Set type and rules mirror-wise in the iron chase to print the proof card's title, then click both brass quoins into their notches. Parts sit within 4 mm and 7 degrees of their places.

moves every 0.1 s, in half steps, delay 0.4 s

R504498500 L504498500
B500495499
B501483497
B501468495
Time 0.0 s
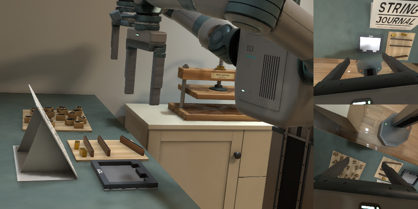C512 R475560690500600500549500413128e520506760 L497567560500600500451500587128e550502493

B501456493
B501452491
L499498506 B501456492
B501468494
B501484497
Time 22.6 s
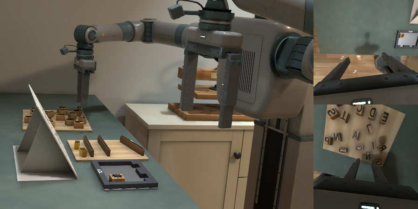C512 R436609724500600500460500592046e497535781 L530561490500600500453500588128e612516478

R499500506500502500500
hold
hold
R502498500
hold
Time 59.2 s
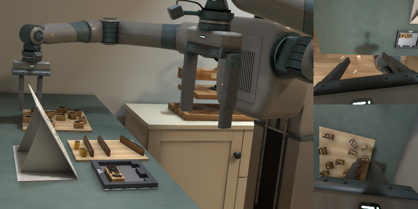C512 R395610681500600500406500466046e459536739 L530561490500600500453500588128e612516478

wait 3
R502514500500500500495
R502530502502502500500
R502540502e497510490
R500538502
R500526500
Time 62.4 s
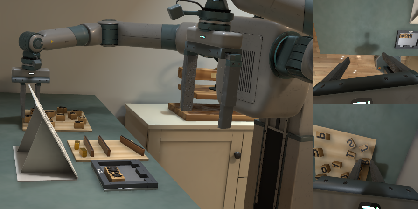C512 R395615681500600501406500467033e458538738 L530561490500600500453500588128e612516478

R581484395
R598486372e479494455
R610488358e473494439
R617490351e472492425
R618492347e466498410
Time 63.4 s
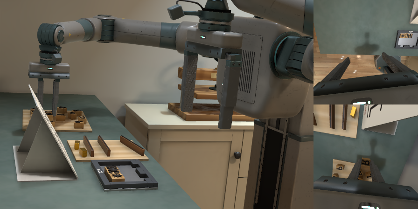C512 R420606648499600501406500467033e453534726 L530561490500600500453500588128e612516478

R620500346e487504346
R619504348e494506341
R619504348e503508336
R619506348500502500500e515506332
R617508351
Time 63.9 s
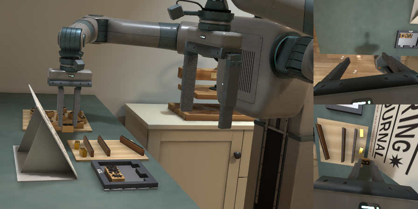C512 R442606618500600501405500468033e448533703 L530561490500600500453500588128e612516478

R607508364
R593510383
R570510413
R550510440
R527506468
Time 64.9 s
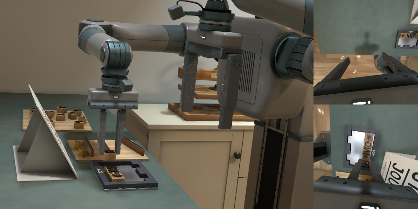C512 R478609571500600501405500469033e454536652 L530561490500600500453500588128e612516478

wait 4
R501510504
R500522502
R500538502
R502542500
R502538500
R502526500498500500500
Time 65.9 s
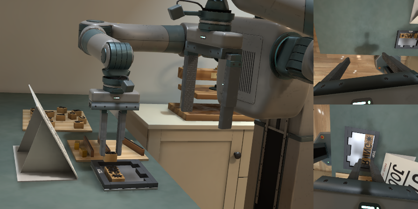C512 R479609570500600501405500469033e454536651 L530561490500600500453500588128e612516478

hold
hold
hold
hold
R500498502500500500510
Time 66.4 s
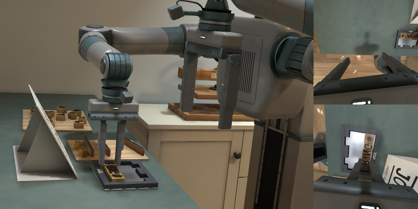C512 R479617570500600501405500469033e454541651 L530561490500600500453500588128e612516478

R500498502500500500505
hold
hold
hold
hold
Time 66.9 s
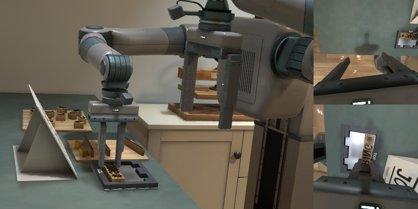C512 R479617570500600500405500469043e454541651 L530561490500600500453500588128e612516478

hold
R503480504
R499462508500504500500
R488452526500520500500
R470454553500544500508
R447466591500576500500
R428474622500602500500
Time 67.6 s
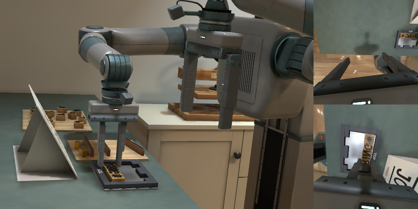C512 R479616570500600500405500469038e454541651 L530561490500600500453500588128e612516478

R411482649500626500500e466484651
R404484664500640500500e473486670
R399486673500648500500
R398488677502652500500
R396492680502652500500
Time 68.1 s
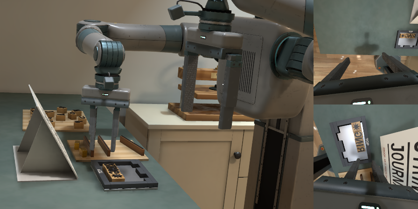C512 R471609583500600500400500509046e450537663 L530561490500600500453500588128e612516478

R396494680502652500500
R396496680502652500500
R396498680502654500500e536496656
R396500680502654500500
R396500680502654502500
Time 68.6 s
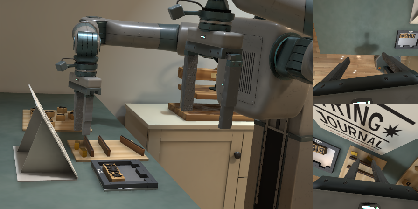C512 R451607616500600500452500588046e447535697 L530561490500600500453500588128e612516478

R396502680502652502500
R397504675502650502500
R407506662502636502500
R420508640502618502500e534498564
R441510606502588502500
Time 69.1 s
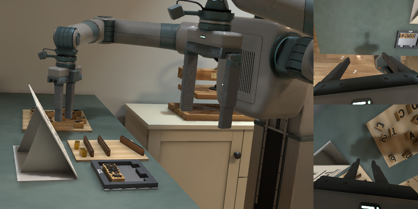C512 R430607650501600500551500586046e454535729 L530561490500600500453500588128e612516478

R459510573500562502500
R478506540500536502500
hold
hold
R500498502
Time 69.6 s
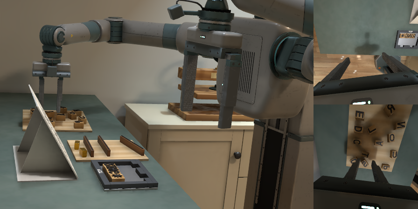C512 R414609677501600500598499522046e463535746 L530561490500600500453500588128e612516478

hold
hold
hold
hold
R502498498
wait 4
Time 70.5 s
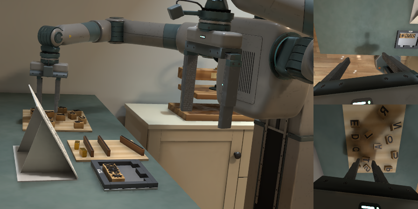C512 R412610681500600500599500510046e464536748 L530561490500600500453500588128e612516478

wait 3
R504514501500500500495
R505530503500498500500
R505540503
R503538504
R502528502
hold
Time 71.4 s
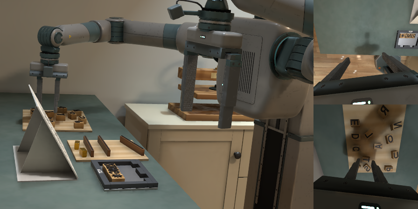C512 R412611681500600500599500511041e464536748 L530561490500600500453500588128e612516478

hold
hold
hold
R502498500500500500488
hold
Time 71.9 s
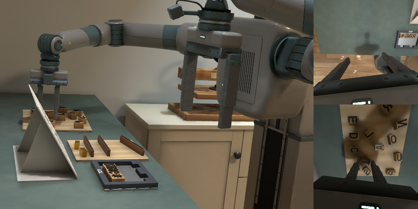C512 R412617681500600501599500511041e464538748 L530561490500600500453500588128e612516478

hold
R502498502500500500493
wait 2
R502498500500500500504
R500496500
R500482500
R502466500
R504452497498498500500
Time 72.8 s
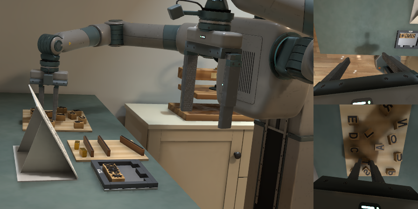C512 R412617681500600501599500511033e464538748 L530561490500600500453500588128e612516478

R509446493500492500500
R518454473500474500500
R533466449500454500500
R554478415500424500500
R570482388500398500500e465492441
R586486363500376500500e458492423
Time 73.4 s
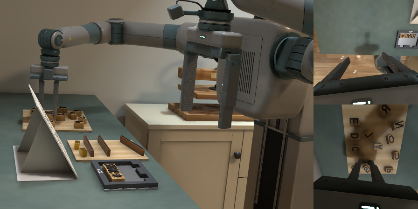C512 R412611681500600500599500512033e464537748 L530561490500600500453500588128e612516478

R596488348500362498500e453492406
R603492341500354498500e451496390
R605492336500350498500e451498376
R607494336498348498500e453500365
R606496334498348498500e460500354
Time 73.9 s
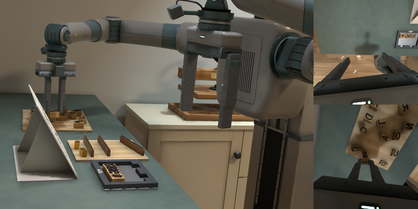C512 R421606665500600501581500558033e460535741 L530561490500600500453500588128e612516478

R607498336498348498500e464504346
R605500336498350498500e473504336
R605502336498350498500e482504331
R604504334498350498500
R605506336498348500500
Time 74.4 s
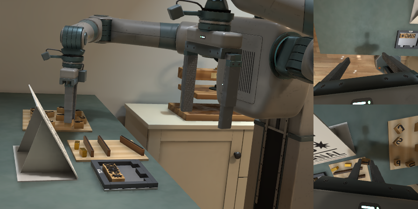C512 R441605633500600501495499600033e450534717 L530561490500600500453500588128e612516478

R605508338498350500500
R595508354498364500500
R582510374498382498500
R561510408498412498500
R543510437498438498500
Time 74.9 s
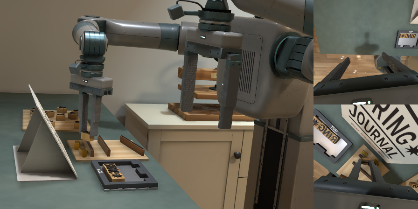C512 R461606601500600501413500549033e447534685 L530561490500600500453500588128e612516478

R525508466498464500500
R512504484
R505500495498494500500
hold
hold
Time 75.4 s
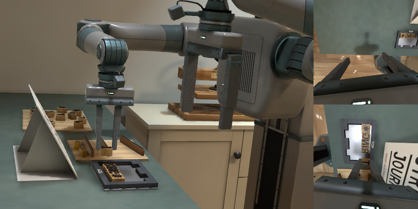C512 R476608577500600501403501476033e451536659 L530561490500600500453500588128e612516478

R501498504
hold
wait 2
R501500506
hold
hold
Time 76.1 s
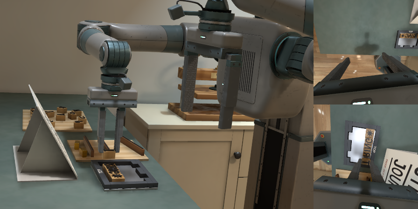C512 R477609575500600500405500469033e452537657 L530561490500600500453500588128e612516478

R501498504
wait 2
R500510502
R500522502
R502538500
R502542498
R502536498
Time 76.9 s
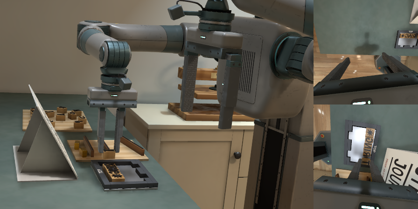C512 R477609576500600500405500469033e452537657 L530561490500600500453500588128e612516478

R502526500
hold
hold
hold
hold
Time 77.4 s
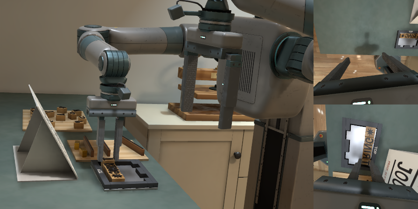C512 R477616575500600500405500469033e452541657 L530561490500600500453500588128e612516478

hold
hold
hold
hold
hold
R500498502500500500510
R500498502500500500505
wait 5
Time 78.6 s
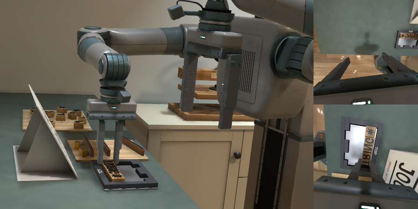C512 R477617575500600500405500469033e452542656 L530561490500600500453500588128e612516478

hold
R502478502
R499460506
R486450524500506502500
R470454553500514500508e483468551
R447464589500524500500
R425474621500532500500
R409482647500538500500
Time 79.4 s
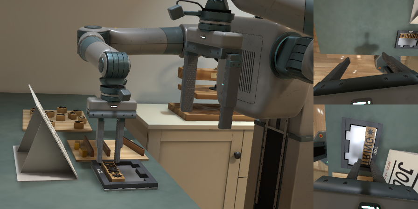C512 R477615575500600500405500469038e452541656 L530561490500600500453500588128e612516478

R400484665500542500500
R395486674500544500500
R393490676500546500500e503490680
R391492676502546500500
R392496678502546500500
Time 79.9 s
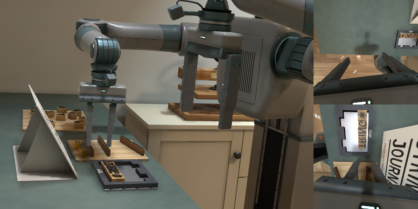C512 R467609591500600500401500484046e448536674 L530561490500600500453500588128e612516478

R392498678502546500500
R392500678500546500500
R392502678500548500500
R393504674500546500500e547500620
R403506660502542502500
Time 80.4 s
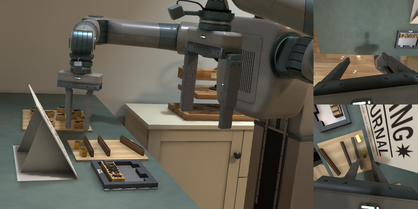C512 R446607624500600500401500514046e449534709 L530561490500600500453500588128e612516478

R416508638502536502500
R437510605502526502500
R456510571502518502500
R476508542
R489502520500506502500
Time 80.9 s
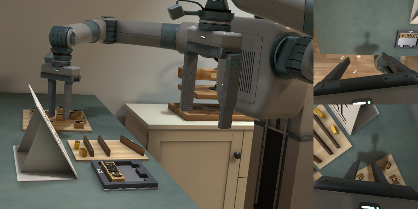C512 R425608657500600499410501543046e457535736 L530561490500600500453500588128e612516478

R497500509
hold
hold
hold
hold
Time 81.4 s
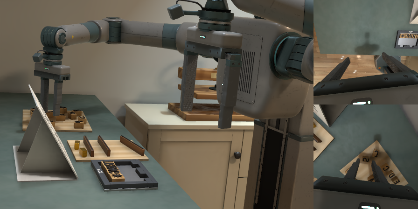C512 R416610672500600500416500554046e461536744 L530561490500600500453500588128e612516478

R502498500
R502498498
hold
hold
hold
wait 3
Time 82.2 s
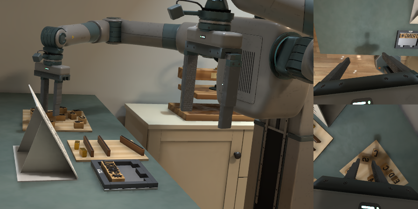C512 R416610672500600500416500555046e461536744 L530561490500600500453500588128e612516478

hold
R504514499500498500495
R504530499
R504540499
R502540500500498500500
R502528500
R502516502
hold
R502500502500500500500
